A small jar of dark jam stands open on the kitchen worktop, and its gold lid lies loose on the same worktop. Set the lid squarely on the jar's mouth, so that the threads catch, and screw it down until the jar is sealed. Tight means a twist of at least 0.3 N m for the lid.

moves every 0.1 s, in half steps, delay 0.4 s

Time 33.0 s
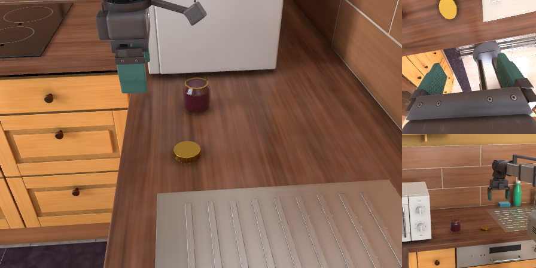C537 R473574389500600500507500400094e450525380

hold
R504500504500494500500
R509500507500482500500
R519500515500464500500
R530500522500446500500
R538500529500432500500
R540500533500424500500
R540500533500422500500
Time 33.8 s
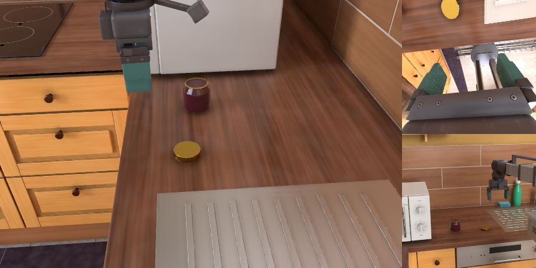C537 R474574391500600500517500401094e450525381

R540500531500424500500
R538500529500428500500
R534500528500436500500
R525500520500452500500
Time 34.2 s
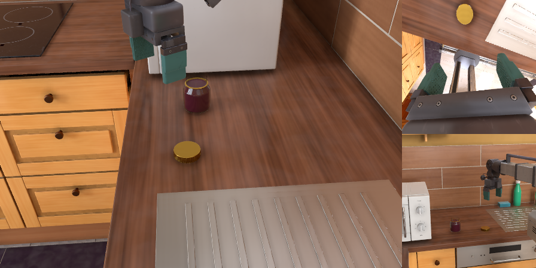C537 R482574397500600500563500422094e458525386

R515500513502468500500
R509500507502482500500
hold
hold
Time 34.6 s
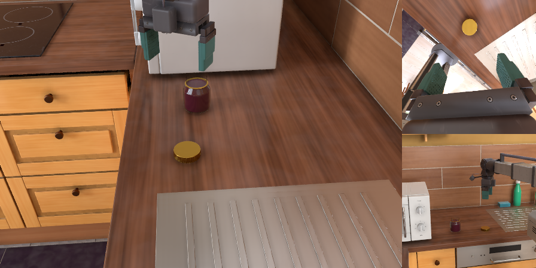C537 R490574403500600500593500462094e466525393

hold
R500504500
R500512500e498512500
R500524500e498524500
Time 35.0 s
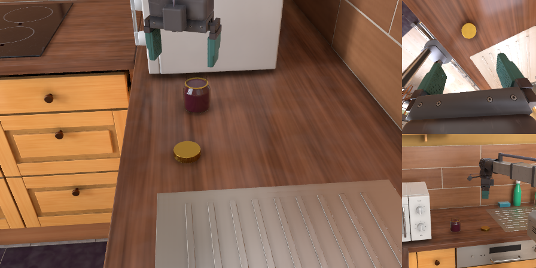C537 R492574404500600500596501473094e469525394

R500538500e498536500
R500548500e498544500
R500558500e498546500
R500560500e498546500
R500556500e498544500
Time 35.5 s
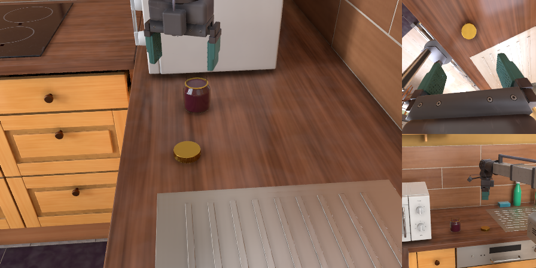C537 R491576404500600500596500473094e469528394

R500558500e498544500
R500558500e498544500
R500558500e498544500
R500558500e498544500
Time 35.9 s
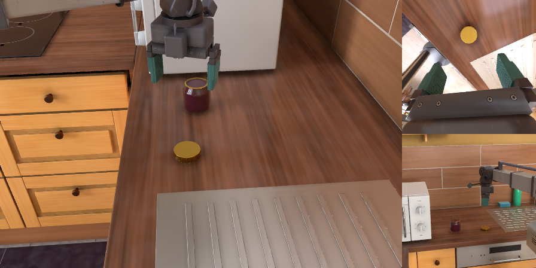C537 R491586404500600500596500473094e469537394

R500558500e498544500
R500558500e498544500
R500558500e498544500
R500558500e498544500
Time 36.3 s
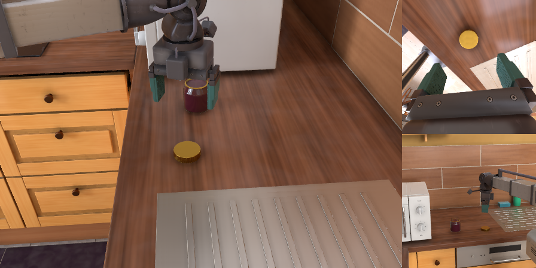C537 R491596404500600500596500473094e469548394

R500556500e498544500
R500550500e498544500
R500538500e498538500
R500520500e498520500
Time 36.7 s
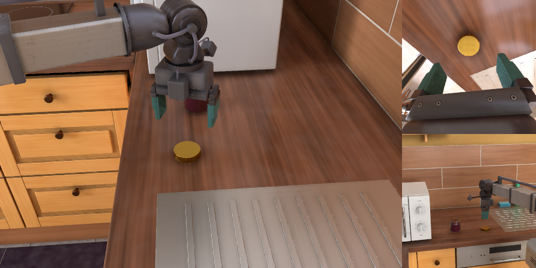C537 R491606404500600500596500473094e469558394

hold
hold
R500502500
R500512500e498512500
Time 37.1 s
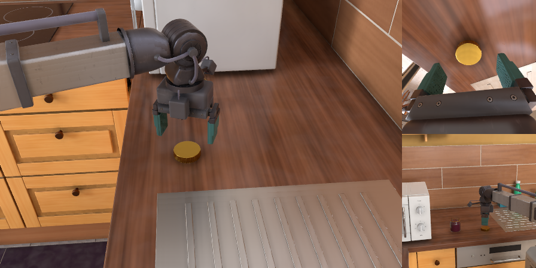C537 R491616404500600500596500473094e469567394

R500526500e498526500
R500540500e498538500
R500546500e498544500
R500542500e498542500
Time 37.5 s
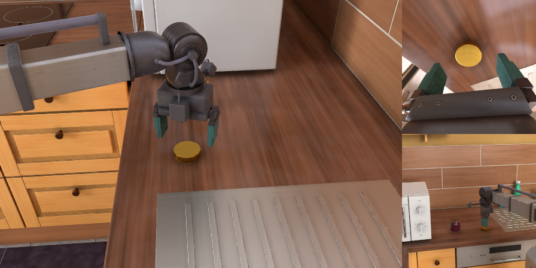C537 R491616404500600500596500473094e469568394

R500526500e498526500
hold
hold
hold
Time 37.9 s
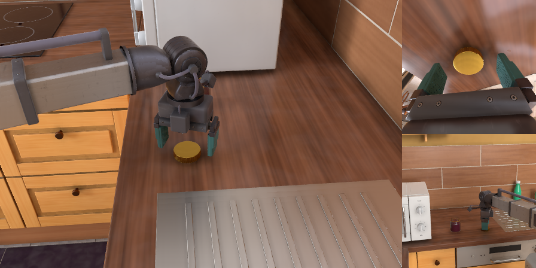C537 R491624404500600500596500473094e469575394

hold
R498500500500500500460
R498500498500500500460
R498500498500500498460
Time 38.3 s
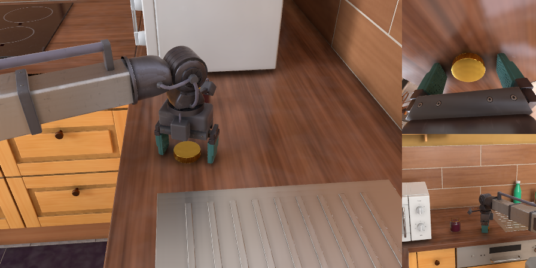C537 R491627404500600500596500473094e469578394

hold
hold
R500500500500500502460
R500500500500500502460
R500500500500500500460
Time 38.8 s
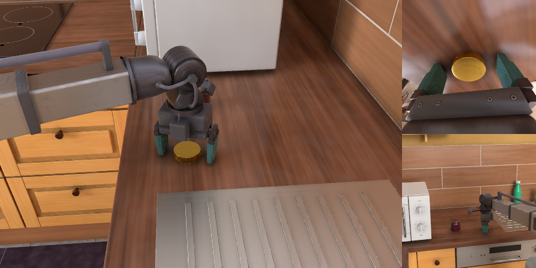C537 R491627404500600500596500473094e468578394

R500500500500500500460
R500500500500500500490
R500500500500500500490
R500500500500500500490
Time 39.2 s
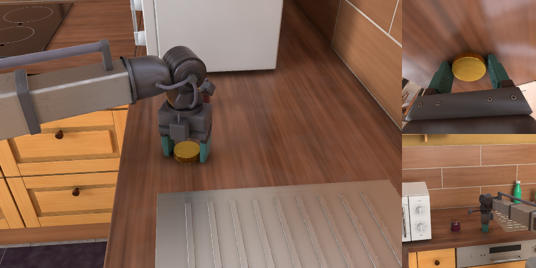C537 R491627404500600500596500473061e468578394

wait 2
R500496500
R500486500e500486502
R500470500e498470502
R500456500e500460502
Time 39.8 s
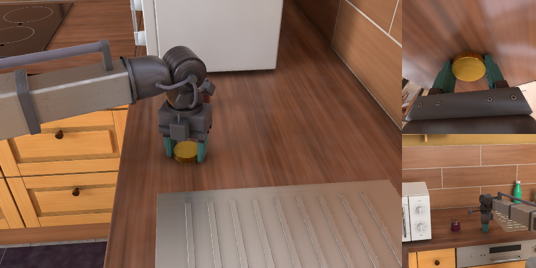C537 R491627404500600500596500473055e468578394

R500444500e500454502
R500440500e500454502
R500442500e500456502
R500442500e498456502
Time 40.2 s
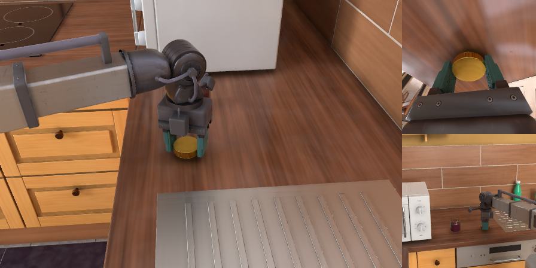C537 R491623404500600500596500473055e468575394

R500442500e498456502
R500442500e500456502
R500446500e500456502
R500456500e500456502
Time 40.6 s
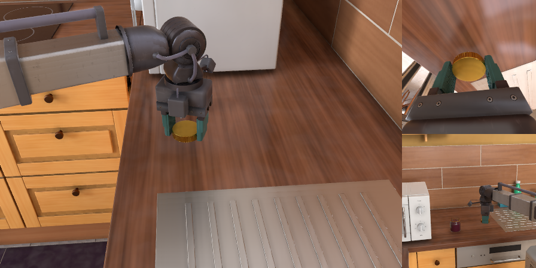C537 R491613404500600500596500473055e468565394

R500472500e500472502
hold
hold
hold
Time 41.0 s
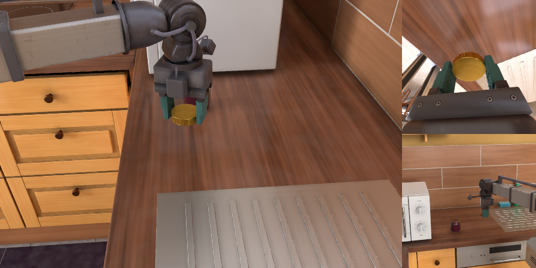C537 R491603404500600500596500473055e468555394

hold
R501500510500490500500
R504500522500476500500
R505500540500456500500
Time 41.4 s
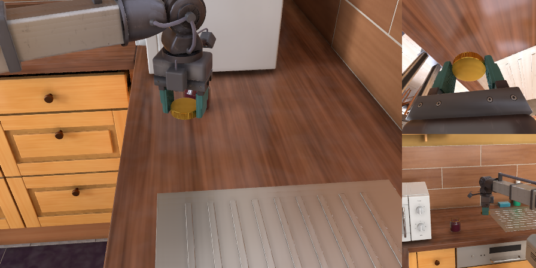C537 R491601404500600500596500473055e468552394

R506500556500438500500
R507500566500428498500
R507500570500424500500
R507500570500422500500
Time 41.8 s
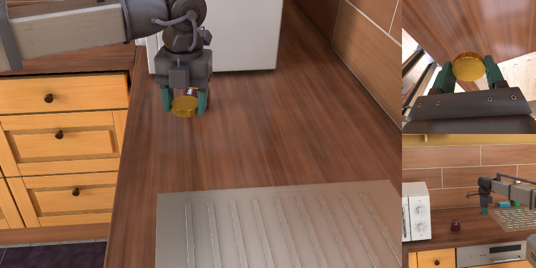C537 R491601407500600500599500485055e469552396

R509500570502422500500
R507500568502424500500
R507500568500424500500
R507500570500422500500
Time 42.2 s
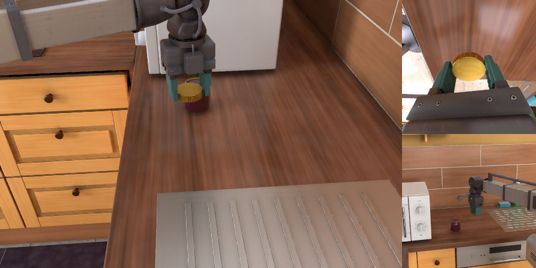C537 R493600421500600499592500538055e471552408

R509500568500424500500
R506500562502430500500
R506500554502440500500
R503500538500458500500
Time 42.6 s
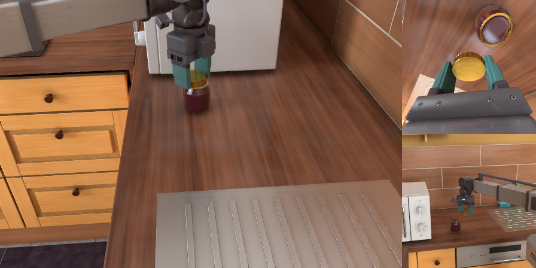C537 R494600436500600500557500582055e473552421

R502500522500474500500
R501500510500488500500
hold
hold
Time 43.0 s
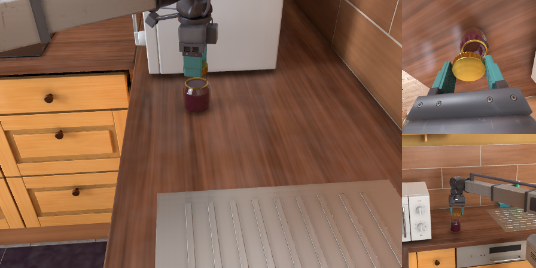C537 R496601449500600500512500599055e475552433

hold
hold
hold
hold
R502500498
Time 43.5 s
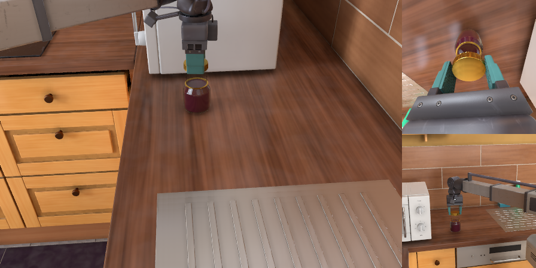C537 R496601451500600500504500600055e476552436

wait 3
R500504500
R500516500e498516500
R500526500e498526500
R500526502e498526500
R500514500e500514500
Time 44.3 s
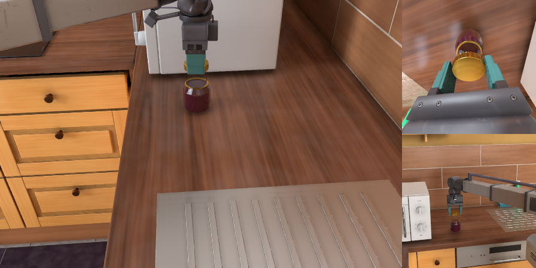C537 R496601450500600500504500600055e476552436

hold
hold
hold
hold
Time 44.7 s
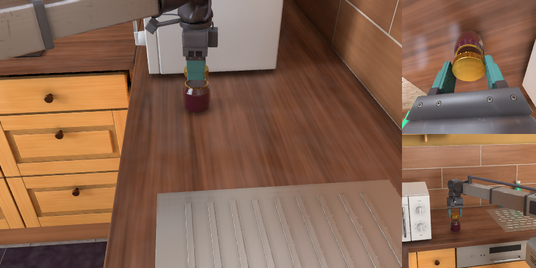C537 R496605450500600500504500600055e476556436

R500504500
R500514500e500514500
R500522502e500522500
R500520502e500520500
R500510500
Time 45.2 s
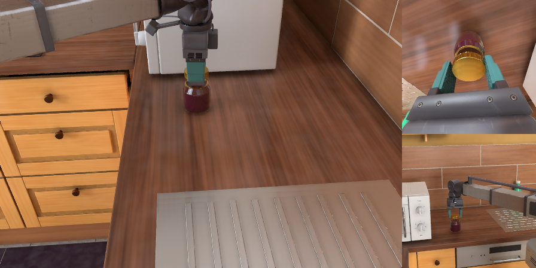C537 R496605450500600500504500600055e476556436

hold
R500504500
hold
hold
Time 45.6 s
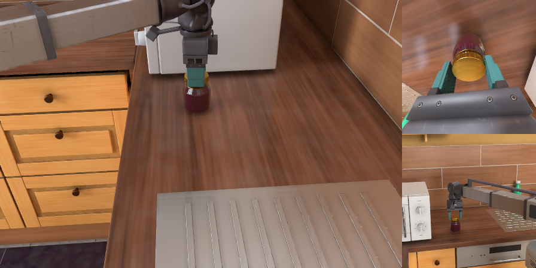C537 R496609450500600500504500600055e476560436

R500504500500520500500
R500504500500544500500
R500504500500572500500
R500504500500592500500
R500504500500602500500
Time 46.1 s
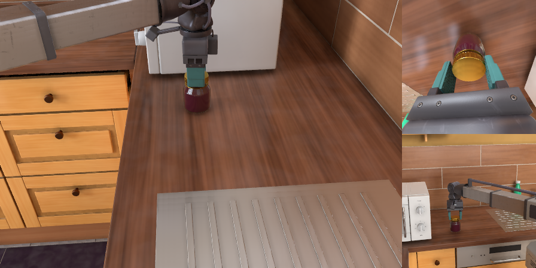C537 R496609451500600500504500600055e476560436

R500504500500604502500
R500502500500604502500
R500502500500602500500
R500502500500604500500
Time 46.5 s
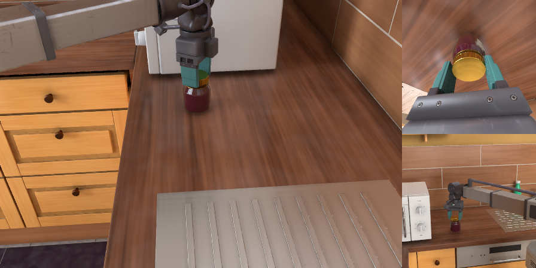C537 R496609450500600500550500587055e476560436

R500502502500604502500
R502502502500604500500
R502502502500604500500
R502502500500604500500
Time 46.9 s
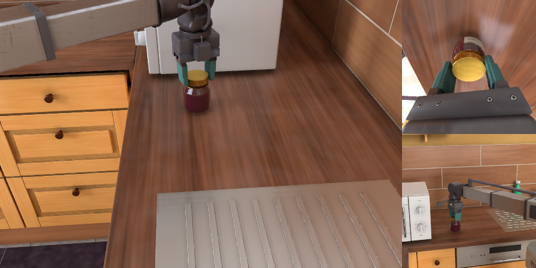C537 R496609450500600500596500529055e476560436

R502502500500600500500
R502502500500582500500
R502500500500560500513
R502500500500534500500
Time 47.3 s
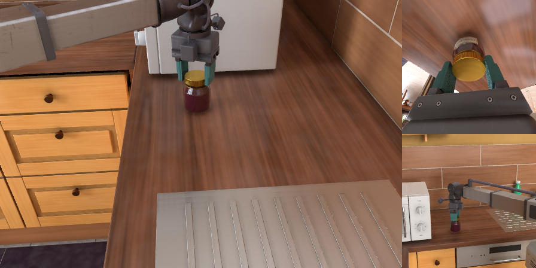C537 R496609450500600500589500455055e476560436

hold
hold
hold
hold
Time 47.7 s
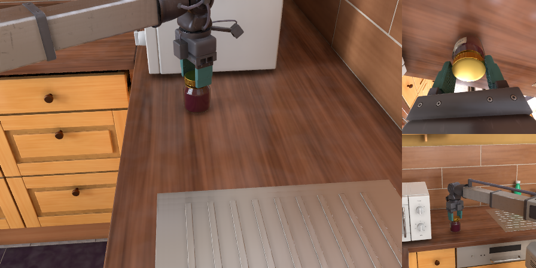C537 R496609450500600500549500413055e476560436

hold
hold
R500496500
R500486500e500486500
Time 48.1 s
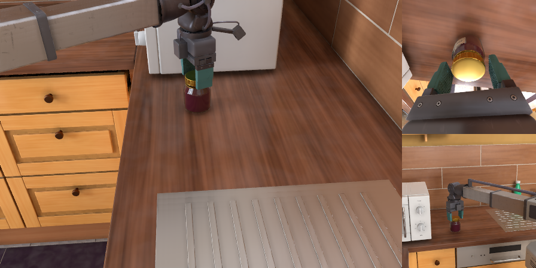C537 R496609450500600500543500410068e476560436

R500478500e500478500
R500478500e500478500
R500488500
hold
hold
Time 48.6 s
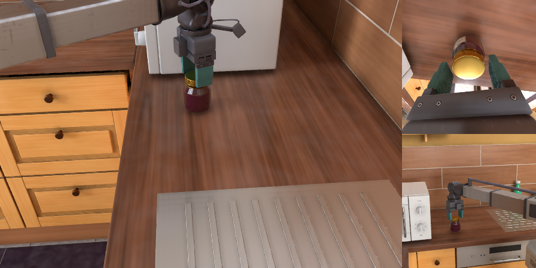C537 R496607450500600500543500410068e476559436

R500500500500500500472
hold
hold
hold
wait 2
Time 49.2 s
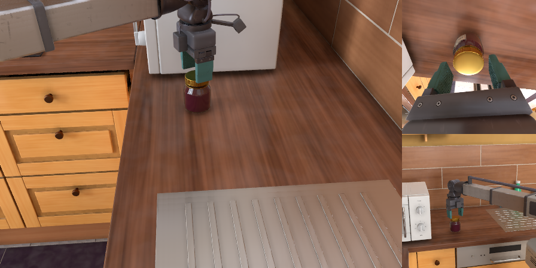C537 R496605450500600500543500410068e476556436

hold
hold
hold
hold
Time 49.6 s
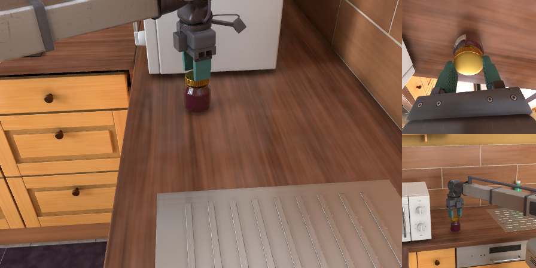C537 R496605450500600500543500410044e476556436

R500500500
R500506500
R500510500
R500510500
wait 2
R500504500500504502500
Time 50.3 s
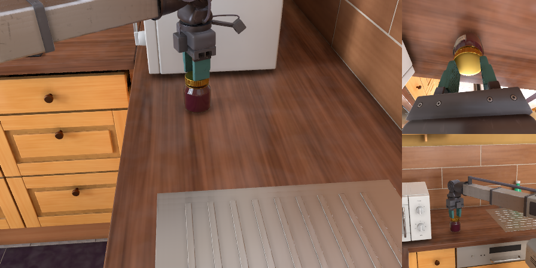C537 R496606450500600500543500410040e476557436

R500504500500520502500
R500504500500540500500
R500504500500564500500
R500504500500584502500
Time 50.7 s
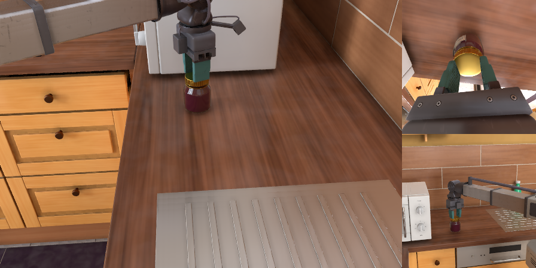C537 R496606450500600500543500410040e476558436

R500504500500594502500
R502504500500596500500
R502504500500596500500
R502504500500594502500
